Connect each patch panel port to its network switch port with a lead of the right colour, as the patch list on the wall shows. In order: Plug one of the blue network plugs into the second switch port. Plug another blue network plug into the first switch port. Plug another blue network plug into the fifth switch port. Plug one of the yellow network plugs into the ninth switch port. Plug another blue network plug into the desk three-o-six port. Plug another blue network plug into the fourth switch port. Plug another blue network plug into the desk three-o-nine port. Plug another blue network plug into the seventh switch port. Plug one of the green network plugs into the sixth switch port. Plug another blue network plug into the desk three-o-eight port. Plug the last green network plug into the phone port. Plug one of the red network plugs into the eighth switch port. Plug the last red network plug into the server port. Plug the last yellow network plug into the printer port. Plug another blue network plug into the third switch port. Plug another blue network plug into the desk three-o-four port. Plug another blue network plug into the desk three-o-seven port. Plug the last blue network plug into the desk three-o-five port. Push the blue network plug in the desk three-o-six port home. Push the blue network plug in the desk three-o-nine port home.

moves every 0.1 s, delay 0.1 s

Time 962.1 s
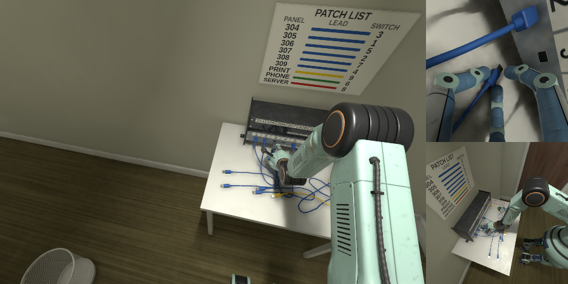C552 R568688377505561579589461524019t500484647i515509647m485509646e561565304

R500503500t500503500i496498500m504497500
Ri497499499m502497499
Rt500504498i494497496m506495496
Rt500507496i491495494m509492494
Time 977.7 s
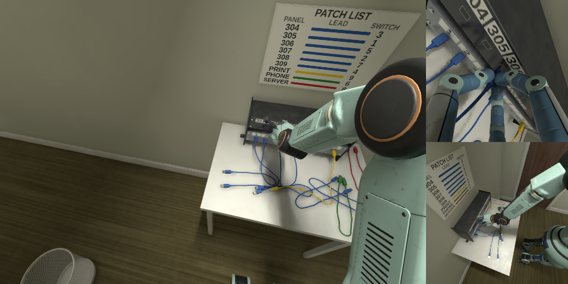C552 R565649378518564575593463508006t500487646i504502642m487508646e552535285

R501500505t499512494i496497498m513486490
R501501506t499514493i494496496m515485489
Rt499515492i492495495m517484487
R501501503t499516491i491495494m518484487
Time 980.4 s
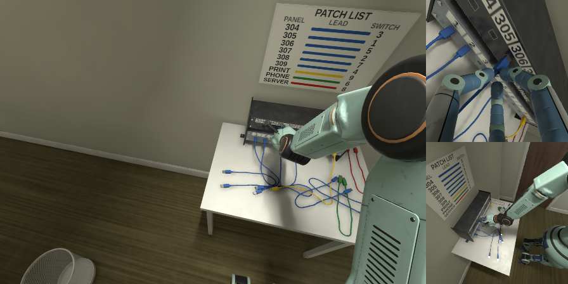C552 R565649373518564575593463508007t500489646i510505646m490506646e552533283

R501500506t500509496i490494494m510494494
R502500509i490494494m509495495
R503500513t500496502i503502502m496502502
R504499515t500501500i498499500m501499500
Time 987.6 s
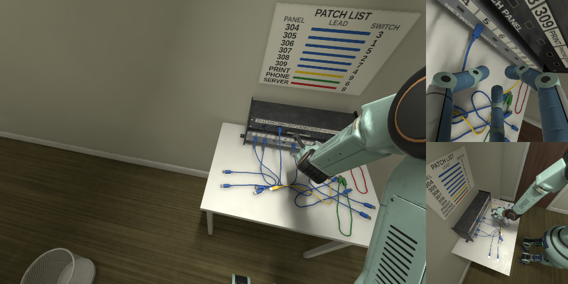C552 R595658351545567559589465472026t500479646i518511646m482511647e561535283

R539523478498515501500
R539523478498515501500
R538524479498515501500
R535524481498514500500
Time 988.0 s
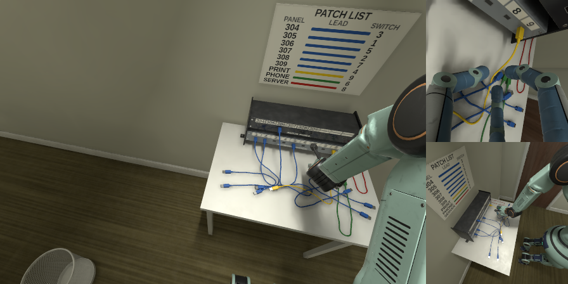C552 R612668341555570546582465454026t500479646i518511646m482511647e569542287

R523523487499510500500
R511520493
R503511498
R501504499
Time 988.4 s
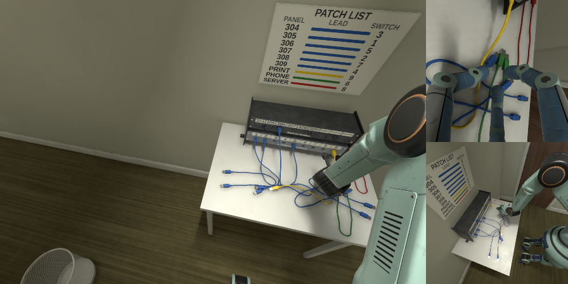C552 R621677336560571538576465446026t500479646i518511646m482511647e573549291

R500500500500501500500
hold
hold
R504501504500503499500
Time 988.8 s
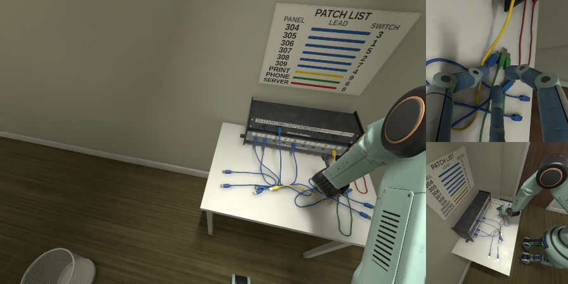C552 R621677336560571537576465445026t500479646i518511646m482511647e573549291

R509503507501507497500
R513505512502512496500
R515506514502514495500
R513508511502512496500
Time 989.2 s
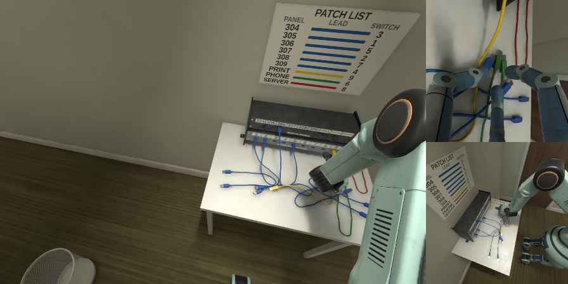C552 R626679339567567531566463435026t500479646i518511646m482511647e573555295

R508510507501508497500
R503511503
R500512501
R500513500
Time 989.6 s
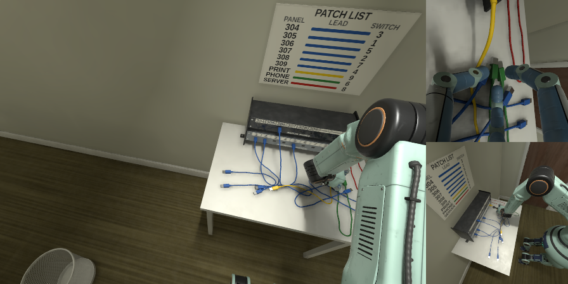C552 R629683342573564524558461428026t500479646i518511646m482511647e573561299

R500512500
hold
hold
Rt500500501
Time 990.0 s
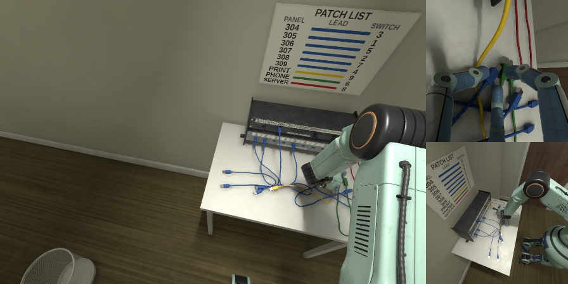C552 R629687342573564524558461428026t500479646i518511646m482511647e573564300

R500501500
R500501500
hold
hold
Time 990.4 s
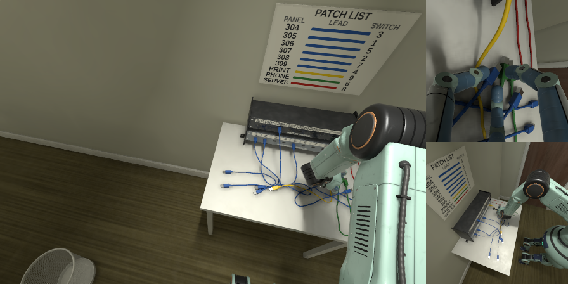C552 R629687342573564525558461429026t500480647i518511646m482511647e573564300

R501501501499498504500
R501502502498495507500
R501502501498496505500t500499500
hold
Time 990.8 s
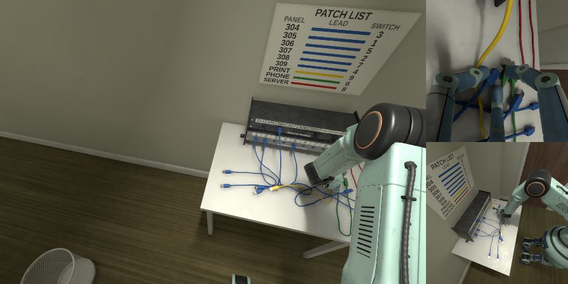C552 R629687342568569526563464432025t500480647i518511646m482511647e575562298

hold
R500503500t500504500i496498500m504497500
R500504500
R500504500t500504500i496498500m504497500
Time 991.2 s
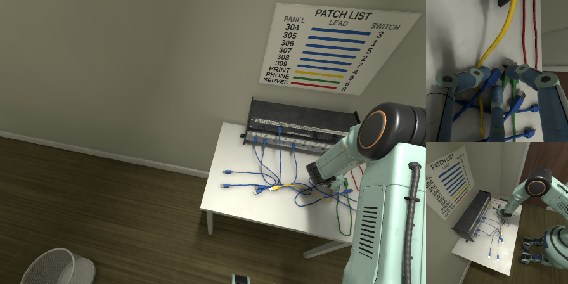C552 R629688342567569526564464432021t500483646i517510647m484510647e575562299

Rt500503501i496497500m504497500
Rt500499500i499499499m501498499
Rt500503499i495497498m506495497
R501501499t500507497i490494495m511492494
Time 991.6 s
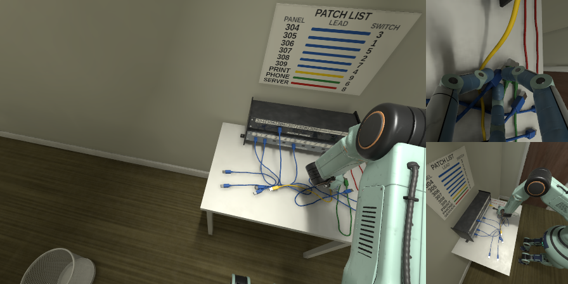C552 R629688343567569527564464432014t500486646i513507646m486509647e575562299

R499494499t500512495i486492492m516489491
R496485498500498500500t500512494i487493492m516489490
R492472498500491500500t500508496i496498498m510491494
R489464496499484501500t500508496
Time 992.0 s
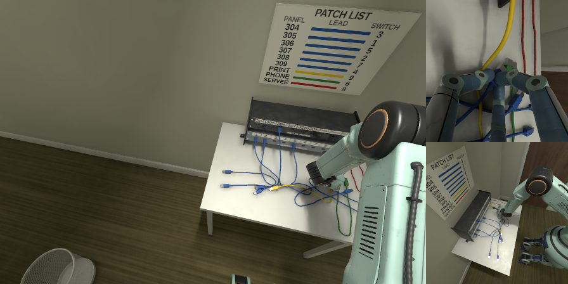C552 R627684342566569528566464434006t500487646i504503642m489510646e574556295

R483460497499480501500t500509496i497498498m511490493
R476459499499478501500t500510495i495497497m513489492
R469460502499476501500t500511494i494496496m515488490
R464463504500475500500t500512494i493496496
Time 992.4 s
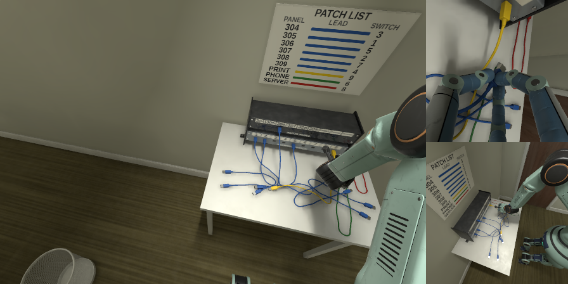C552 R619666342554571546583464457006t500487646i505502642m489510646e571538283

R460468507500474500500
R457474508500474501500
R455487510500475501500
R456502511500478501500
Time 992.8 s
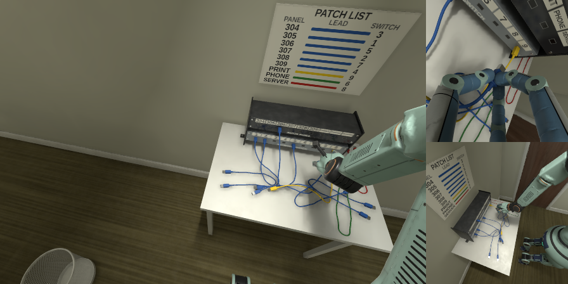C552 R601654345533571563593464491005t500488646i504502642m489510646e565529275

R461517513500483500500t500511495i494497497m514489491
R467527513500487500500
R473528517500491501500
R477524521500494501500t500510495i495497497m512489492
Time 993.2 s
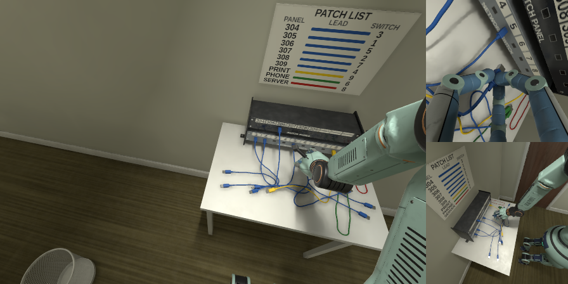C552 R584661350518571568592464513005t500488646i504502642m489510646e564535283

R481518525t500509495i496498497m511489493
R484514528502499500500t500508496i497498498m510490494
R487513531506500499500t500507496i498499498m509490494
R490512532509500498500i498499499
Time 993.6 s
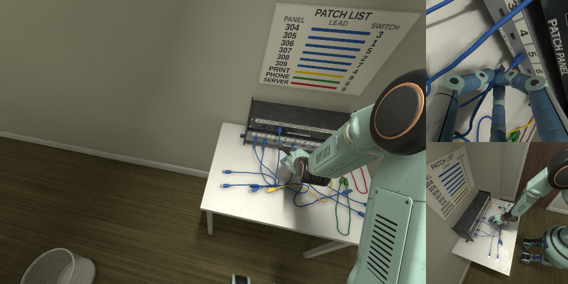C552 R577669362516569570592464515006t500488646i504503642m489510647e561544291

R496507528507500499500t500508496m510490494
R501502521t500509496i496498498m512490493
R502499511i497498498m511490493
Rt500507497i499499500m509491495
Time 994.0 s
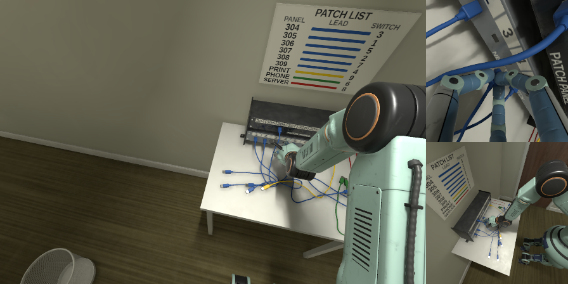C552 R575671373517564575592462512006t500487646i505502642m489510647e560550295

Ri499500500
Rm508492495
Rt500506497
Ri500501500m507492495
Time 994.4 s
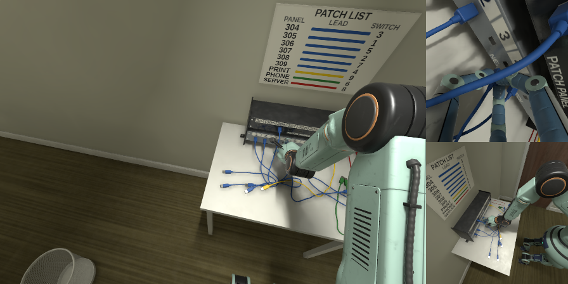C552 R575671373517564575592462512006t500487646i505502643m489510647e560550295

Rt500505498i501501501m507492496
Rm506493496
hold
hold
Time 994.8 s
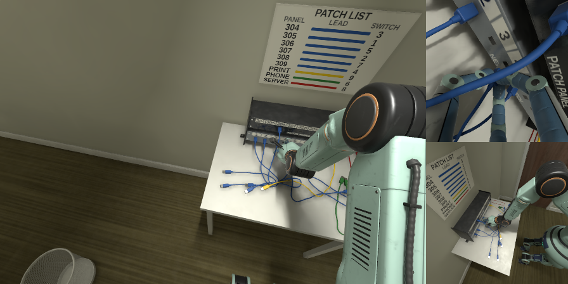C552 R575671373517564575592462512007t500487647i506503643m489510647e560550295

hold
Rt500505498i501501501m505493497
hold
hold
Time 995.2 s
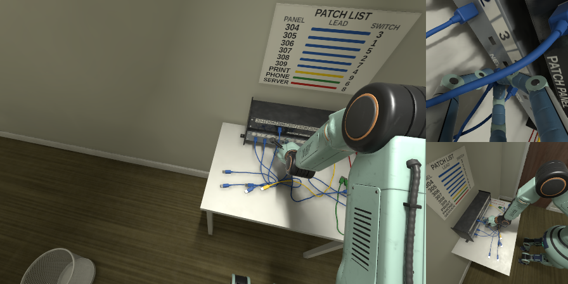C552 R575671373517564575592462512008t500487647i506504644m489510647e560550295

Rt500504498i501501500m504494497
hold
hold
hold
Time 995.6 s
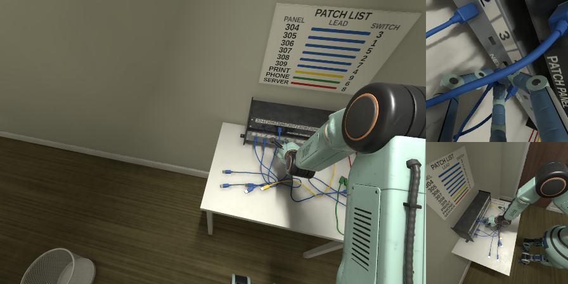C552 R575671373517564575592462512009t500486647i507505644m489510647e560550295

hold
hold
hold
hold
Rt500505498
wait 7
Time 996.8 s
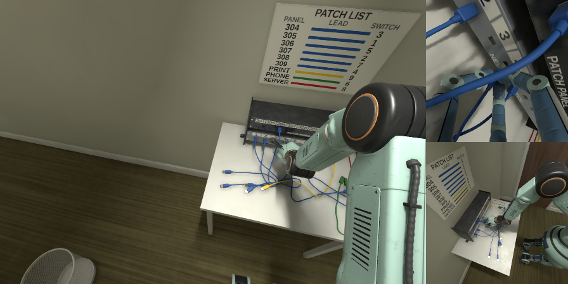C552 R575671373517564575592462512009t500487647i507505644m489510647e560550295

hold
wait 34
R501501501499503502500
R501501502498507505500
R500500502498509507500
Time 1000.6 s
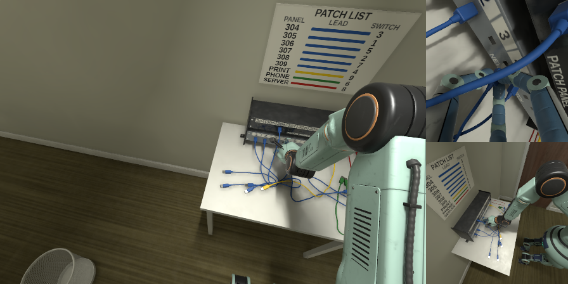C552 R576672373517565574593464510009t500487647i507505644m489510647e560550295

R500500502498508507500
hold
hold
R500499500500501500500
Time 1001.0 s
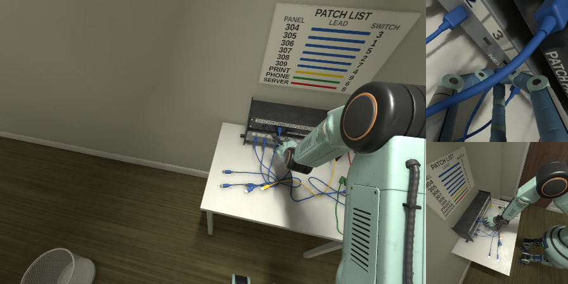C552 R576672374519568571596471502009t500487647i507505644m489510647e559549295

hold
hold
R501500502
R502500504
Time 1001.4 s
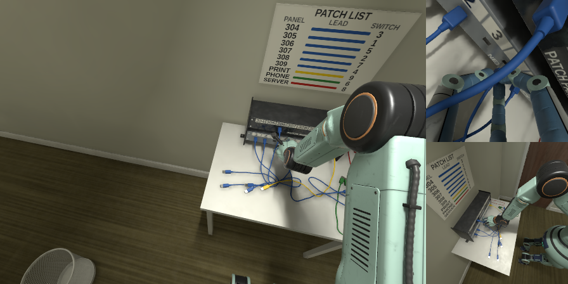C552 R576672374519568571596471501009t500487647i507505644m489510647e559549295

R501501504
R501501504
hold
Rt500506498i498499500m506493497
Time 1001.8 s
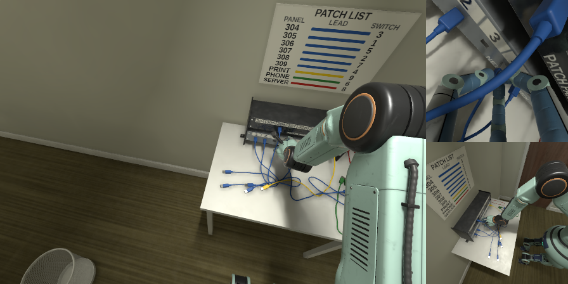C552 R576672375519568571596471501009t500487647i508505644m489510647e559550296

Rt500507497i497498499m507492496
R500500501i496497498m509492495
Rt500507497
R501500503i497498498m508492495
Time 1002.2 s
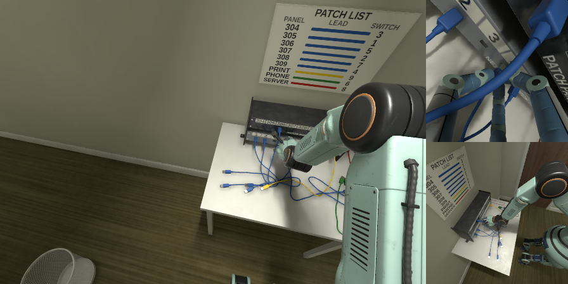C552 R576672375519568571596471501008t500487647i507505644m489510647e559550296

R501500504t500506498i498498499m507493496
R501500505t500505498i499499500m506493497
R501501506
R501501505i501500500m505493497
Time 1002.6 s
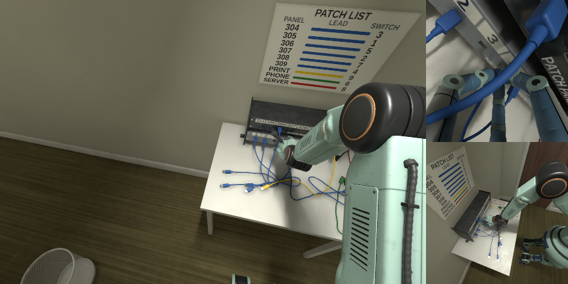C552 R577672377519568571596471501008t500487647i506504644m490510647e559550296

Rt500504498m504494497
Ri502501501m503494498
Ri502502501m502495498
hold
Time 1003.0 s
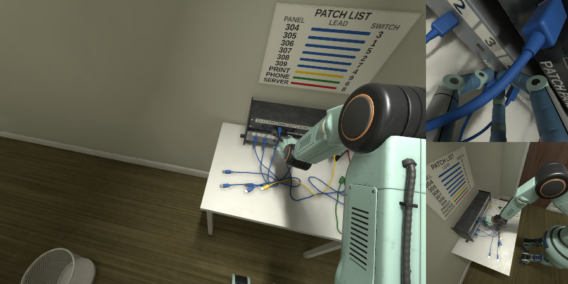C552 R577672377519568571596471501009t500486647i507504644m489510647e559550296

Rt500504499i501501501m503495498
Ri500499500m504494498
Rt500506498i498498499m505493497
Rt500505498i499499499m504494497
Rt500504498m503494498
Ri501501501m503495498
Ri502501501m502495498
Rt500503499m502495499
Ri502501501
hold
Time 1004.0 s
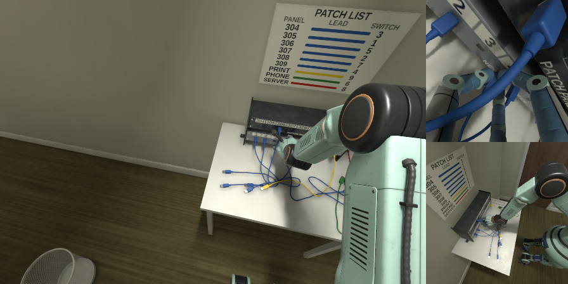C552 R577672377519568571596471501010t500486647i509505645m489510647e559550296

hold
hold
hold
hold
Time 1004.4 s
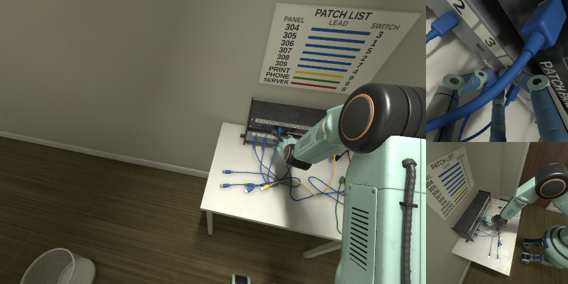C552 R577672377519568571596471501011t500486648i510505646m488509648e559550296

Rm502496498
hold
Rt500503499
Rm502496499
R500499500
R499498500
